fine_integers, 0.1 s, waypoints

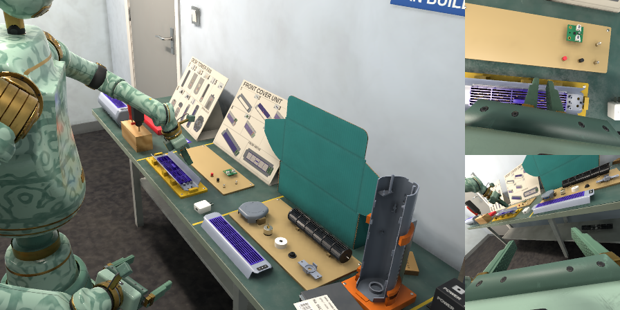R 295 -255 74, 66 71 -25, 68 -71 -20, 110. L 484 331 69, 40 7 -91, 18 -98 0, 16. Base. Camera 279 -1115 814, 22 87 -44, 97 -24 2
29522,-25506,7413,-20002,-6340,-14180,11000,48392,33086,6875,-30236,-2699,-6475,1579,0,0,0

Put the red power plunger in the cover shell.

29498,-25470,7471,-19996,-6345,-14183,11000,53668,30391,6434,-30609,-882,-6490,1580,-4,26,5
